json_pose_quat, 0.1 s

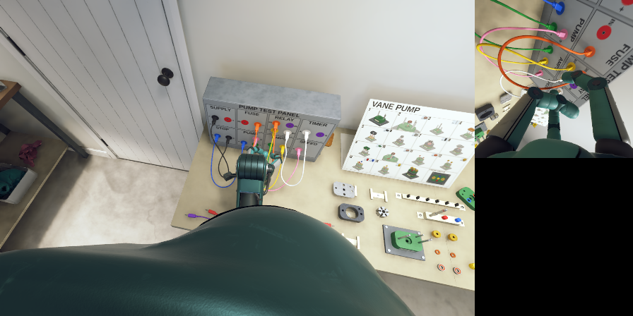R 476 51 1054, 81 -7 -58, 57 -5 82, 34, tips 0 29 107, 21 12 152, -20 12 152. Base. Head 18 61. Camera 92 21 1713, 47 15 -87, 32 -95 0
{"arm": {"position": [0.476, 0.051, 1.054], "rotation": [0.340, 0.654, 0.600, 0.311], "gripper": 0.034, "thumb": [0.000, 0.029, 0.107], "index": [0.021, 0.012, 0.152], "middle": [-0.020, 0.012, 0.152]}, "base": [0.000, 0.000, 0.000], "head": [0.321, 1.057]}

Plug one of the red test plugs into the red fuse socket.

{"arm": {"position": [0.449, 0.013, 1.034], "rotation": [0.363, 0.702, 0.546, 0.278], "gripper": 0.035, "index": [0.020, 0.012, 0.152], "middle": [-0.021, 0.012, 0.152]}, "head": [0.319, 1.056]}
